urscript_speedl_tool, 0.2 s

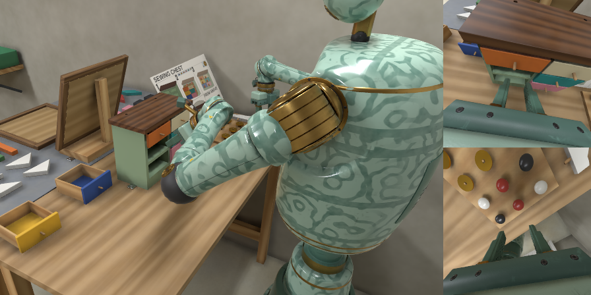R 200 598 1293, 5 99 -13, 81 3 59, 50. L -125 552 1006, -65 67 36, 49 0 87, 30. Base. Camera 716, 2 49 87, 100 -5 0

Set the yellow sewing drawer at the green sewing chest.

speedl(in_tool([0.000, 0.000, 0.000, 0.00, 0.00, 0.00]), a=5) # right
rq_move(139) # right
speedl(in_tool([-0.022, -0.221, 0.066, -0.02, 0.01, 0.02]), a=5) # left
rq_move(184) # left
set_base([0.000, 0.000, 0.00])
